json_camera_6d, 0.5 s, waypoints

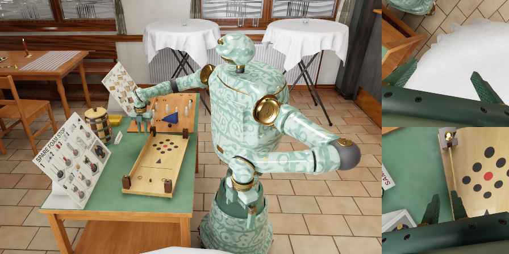R -268 19 1605, 1 86 50, 99 5 -10, 24. L 164 288 971, 2 86 51, 45 45 -78, 110. Base. Camera 942, -2 -86 -51
{"right": {"position": [-0.268, 0.019, 1.605], "rotation": [0.116, -0.500, 0.858, 0.993, 0.051, -0.104], "gripper": 0.024}, "left": {"position": [0.164, 0.288, 0.971], "rotation": [0.895, -0.240, 0.377, 0.447, 0.447, -0.775], "gripper": 0.110}, "base": [0.000, 0.000, 0.000]}

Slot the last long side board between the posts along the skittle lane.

{"right": {"position": [-0.283, -0.066, 1.775], "rotation": [0.048, -0.505, 0.862, 0.999, 0.017, -0.046], "gripper": 0.024}, "left": {"position": [0.164, 0.289, 0.971], "rotation": [0.895, -0.240, 0.377, 0.447, 0.446, -0.775], "gripper": 0.110}, "base": [0.000, 0.000, 0.000]}
